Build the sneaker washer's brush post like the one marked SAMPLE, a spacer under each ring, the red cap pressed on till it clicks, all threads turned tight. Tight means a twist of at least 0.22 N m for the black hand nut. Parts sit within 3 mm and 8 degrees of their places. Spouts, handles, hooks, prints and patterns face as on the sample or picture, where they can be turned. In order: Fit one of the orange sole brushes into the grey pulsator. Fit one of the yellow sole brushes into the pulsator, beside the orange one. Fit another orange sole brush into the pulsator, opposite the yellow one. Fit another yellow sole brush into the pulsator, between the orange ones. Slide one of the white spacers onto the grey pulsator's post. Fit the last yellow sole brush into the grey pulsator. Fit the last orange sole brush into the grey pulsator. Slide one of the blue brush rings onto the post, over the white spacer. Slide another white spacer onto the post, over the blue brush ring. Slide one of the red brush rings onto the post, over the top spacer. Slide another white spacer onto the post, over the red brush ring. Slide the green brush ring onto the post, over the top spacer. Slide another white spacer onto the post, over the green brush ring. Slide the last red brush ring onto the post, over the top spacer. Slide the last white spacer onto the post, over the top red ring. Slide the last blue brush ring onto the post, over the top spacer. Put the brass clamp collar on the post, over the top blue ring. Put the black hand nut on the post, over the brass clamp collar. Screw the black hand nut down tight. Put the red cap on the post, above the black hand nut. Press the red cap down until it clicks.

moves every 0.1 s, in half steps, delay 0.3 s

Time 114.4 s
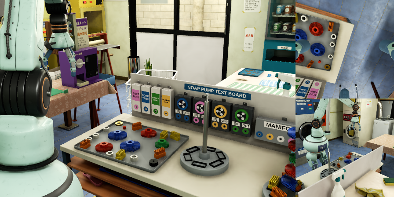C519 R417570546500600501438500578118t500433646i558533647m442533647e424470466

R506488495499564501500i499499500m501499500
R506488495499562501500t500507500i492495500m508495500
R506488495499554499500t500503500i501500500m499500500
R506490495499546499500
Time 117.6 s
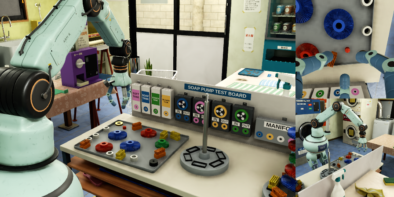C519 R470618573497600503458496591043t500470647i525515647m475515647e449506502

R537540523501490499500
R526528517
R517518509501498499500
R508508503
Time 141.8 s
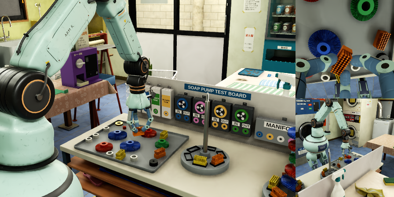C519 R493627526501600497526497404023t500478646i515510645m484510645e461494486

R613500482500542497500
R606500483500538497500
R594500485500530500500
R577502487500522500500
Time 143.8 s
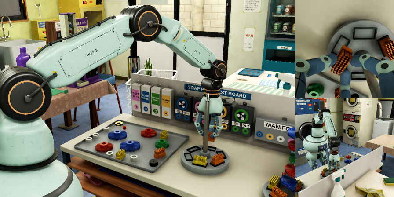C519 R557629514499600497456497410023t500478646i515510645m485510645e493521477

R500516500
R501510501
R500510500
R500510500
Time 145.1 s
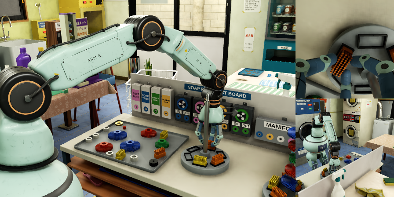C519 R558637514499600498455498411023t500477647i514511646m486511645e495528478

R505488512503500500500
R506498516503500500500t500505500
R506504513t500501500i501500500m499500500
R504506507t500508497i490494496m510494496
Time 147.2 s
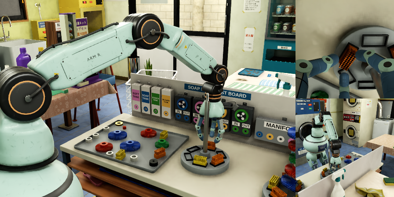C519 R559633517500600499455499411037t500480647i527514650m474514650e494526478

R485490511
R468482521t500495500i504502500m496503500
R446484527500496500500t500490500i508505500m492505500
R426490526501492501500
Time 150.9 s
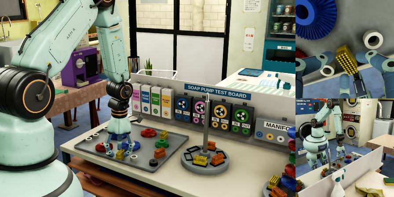C519 R470644512495600502504502400038t500473647i524514647m476514647e460497490

Rt500505500m504498500
Rt500502499i495497498m502499499
Rt500504498i491495496m505497497
R500492500t500503498i491495496
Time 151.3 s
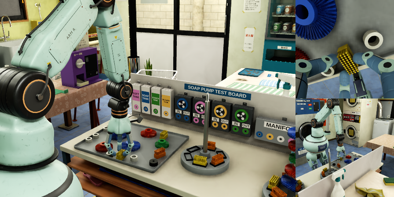C519 R470644512495600502504502400027t500480647i521512647m482510647e460497490

R500476500t500504498i491495496m506498498
R503454497i492495497m506500499
R506432492500498500500m505501499
R524432470500492500500
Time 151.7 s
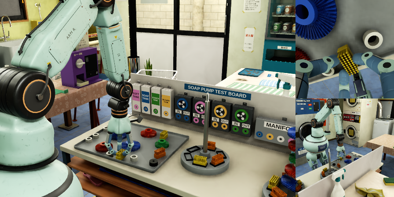C519 R470644512495600502504502400023t500482646i520512647m484508646e460497490

R550456433500488500500
R571480412500486500500
R579494405499482499500
R581500405499478499500
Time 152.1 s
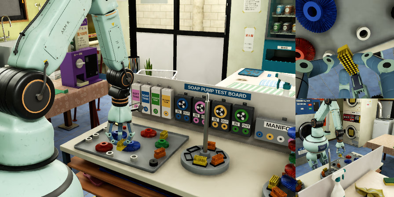C519 R472632511495600503506503400022t500483646i520512647m485508646e457487481

R587502408499478499500
R592502414499478499500t500503499i492494496m505502498
R598502420499476499500
R606502429499476499500
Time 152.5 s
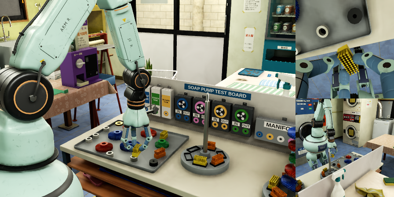C519 R489628489495600502520503402022t500483646i520512647m485508646e465484469

R611500438500476497500t500504499i492495497m504497498
R617500451500478497500
R622500465499480499500
R624498482499482499500
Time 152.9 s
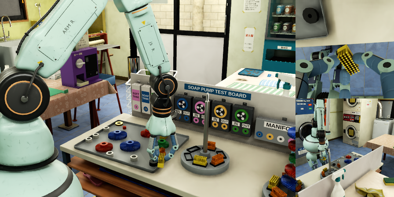C519 R510628471495600501537503407022t500483646i520511647m486509645e476487459

R626496500499484499500m504500499
R624496518499490499500
R618498536500496497500
R607498559500498497500
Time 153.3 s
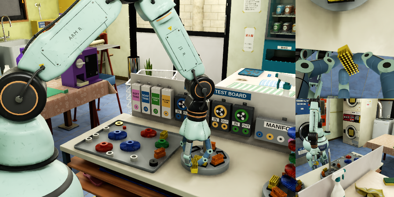C519 R537627463495600501551503414021t500483646i520512647m485506645e488495453

R583500586m505501499
R551502602
R519504602
R495504593
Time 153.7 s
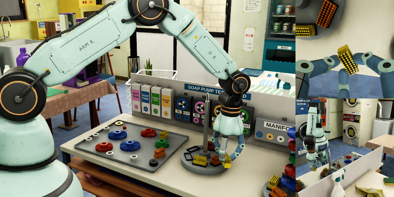C519 R563627470495600500555502417021t500483646i520512647m485506645e498510455

R484502581
R481502566
R483502547
R489502529
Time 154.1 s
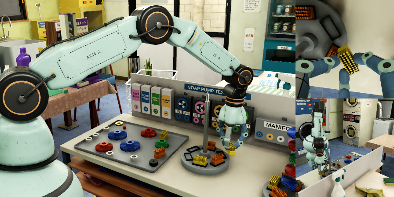C519 R569627488496600499555502417021t500484646i520512647m486507645e500521465

hold
hold
hold
R500500500
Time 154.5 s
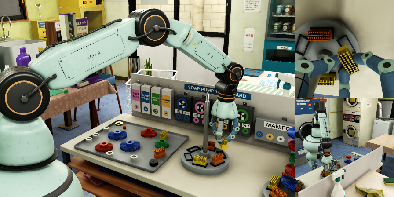C519 R565628502496600500555502417021t500484646i520512647m486507645e498523470

R500504500
R499520501i492493497m505502499
R499536501501500499500
R499538501i491495496m503499498
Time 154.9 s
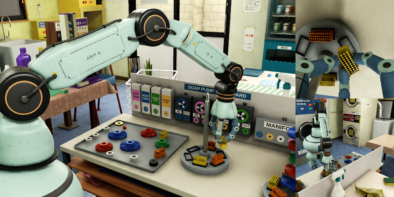C519 R565628502496600500555502417021t500484646i520512647m486507645e498523470

R500530500
R500520500
R500512500
R500510500
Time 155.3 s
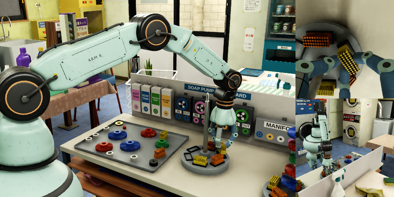C519 R565634502497600500555502417021t500484646i521511648m487508645e499526471

R500508500
hold
hold
hold
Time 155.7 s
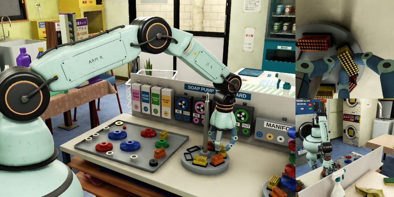C519 R565638502497600501555502417021t500484646i520512647m486506645e500528471

Rt500501500i496497499m502500500
R500498500t500500499i499500500m500500501
R500488500t500498500i502501500m498501500
R500480500t500496500i503502500m496502500
R503474500t500493500i504502499m494504500
R507480499499500499500t500501501i495497500m500502502
R515488502500500497500i495497500
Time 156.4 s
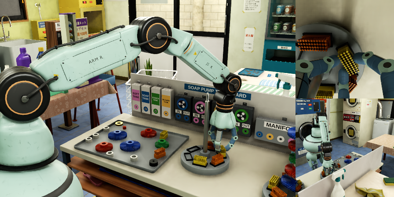C519 R565637503497600501555502417023t500482646i521512647m485506645e500528471

R520498504499500496500
R517504501t500502500i497498499m502500500
R508508500500500497500t500506498i493496497m507497497
R501512499t500500499i497498500m501500500
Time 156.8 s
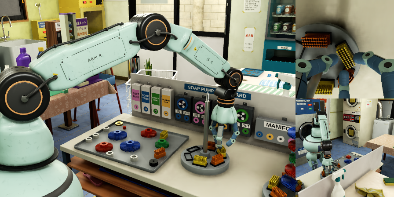C519 R567632503498600500555501417026t500481647i520512647m482509647e499526471

R497518497t500499500
R499520499
R500520500t500498501
R500522500m497502502
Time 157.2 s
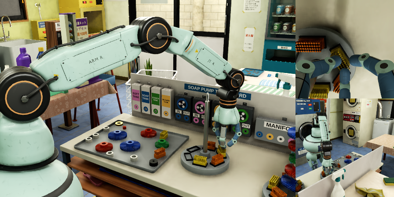C519 R569634503500600500555500417015t500485646i514508646m487508645e500529471

R501524499t500497502
Rm496502502
Rt500496503
R500516500m496502503
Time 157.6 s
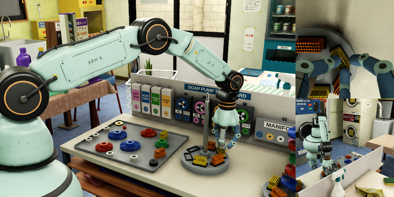C519 R569635503500600501555500417017t500484645i515509647m487508645e500529471

R500506500t500493503i502501500m493504503
R501494499t500492503
R500484500t500492503m492504503
R500484500t500496501m497502501
Rt500502499m502499499
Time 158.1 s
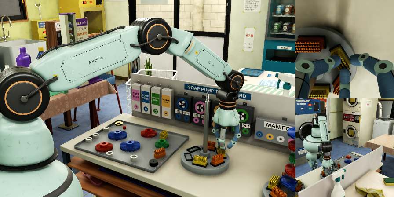C519 R569635502500600500555500417020t500483647i516509647m485509646e500529471

R500500500t500503498
hold
R499500499500502500500t500503499i498499499m503498499
R499500487500516500500t500506498i493496497m507496497
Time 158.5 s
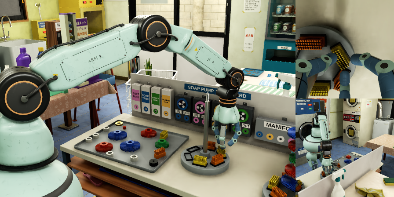C519 R569633502500600500555500417027t500478648i517510647m481511648e500527470

R500498473500534500500t500501499i499499499m502499499
R496498466500552500500t500506497i492496496m508495496
R492500461500566500500t500499501i502501501m499501501
R488502463500572500500
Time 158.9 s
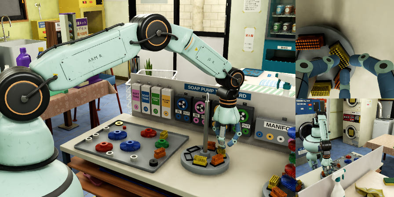C519 R569633501500600500551500414020t500482646i515509646m484509646e500526470

R482502465499574501500
R478502469499570501500m498501501
R476504473500564500500
R478504479500546500500
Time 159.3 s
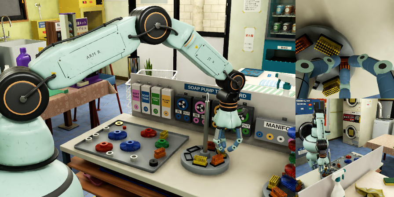C519 R567633492500600500500500400017t500483646i514508646m486508646e499521466

R482504486499528501500
R489506494499512501500
R496508498500504500500
R500510500
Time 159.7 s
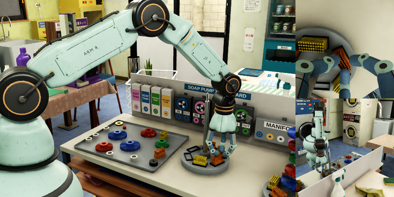C519 R562633487500600500459501409019t500483647i515508646m485509646e498516464

R500512500
R500514500
R500518500
R501520499
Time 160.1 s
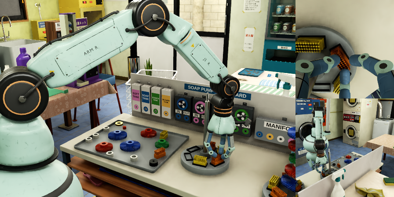C519 R561635487500600500455500411018t500483646i515508646m485509646e498516464

R500520497
R500520497t500498502m498500502
Rt500497502m497501502
R500512497
R500504497t500494502i502501500m495502502
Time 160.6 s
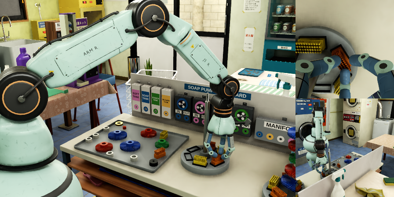C519 R561635487501600501456501410017t500484645i515508646m486508645e498516464

R500494497t500494502m494503502
R499484499t500494502m494503502
R499484501t500498500m498501500
Rt500501499m501500499
R500500500t500502499m502499499
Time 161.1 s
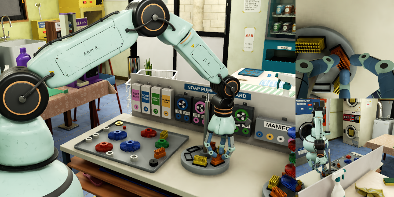C519 R561635486500600501455501410023t500480647i516509646m483509647e498516464

hold
Rt500501500
Rt500501500
R495494494
R482482484500498500500
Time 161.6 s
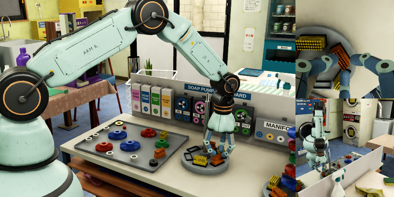C519 R561633487500600500456500410024t500480647i517509646m482510647e497514464

R464478475500492500500t500491500i508505501m493504500
R446482470500482500500
R434488471500472500500i507504500m494504500
R429492475500466500500
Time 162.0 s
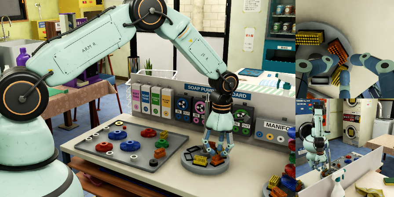C519 R558630484500600500457500410024t500480647i517510646m482510646e496512463

R423494480499460501500
R412496483499450501500
R408498491499444501500
R411500502501440501500
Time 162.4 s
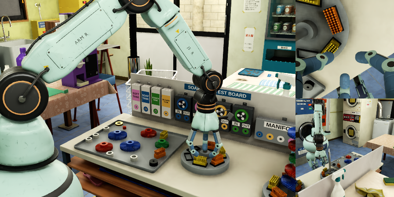C519 R543628479501600500478501402041t500471647i525514646m476514646e489500461

R408502518501434501500
R402504532499426501500
R397506547499420501500
R398508560499418501500
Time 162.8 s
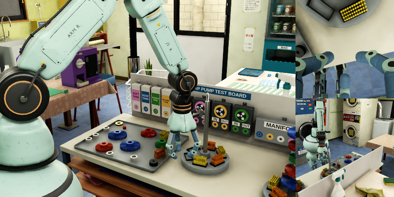C519 R523627478501600501522500402042t500471647i525514646m475514647e480491461

R404508567500422503500
R410510573501424501500
R417514575501434501500
R422520575501444501500
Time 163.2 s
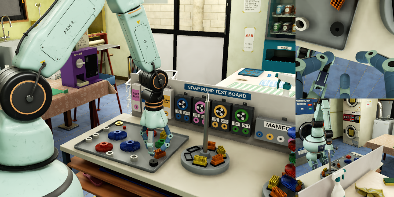C519 R501629490501600499574499433042t500471647i525514646m475514647e471487468

R443528559501460501500
R470536532501476501500
R491530511501490501500
R500514503
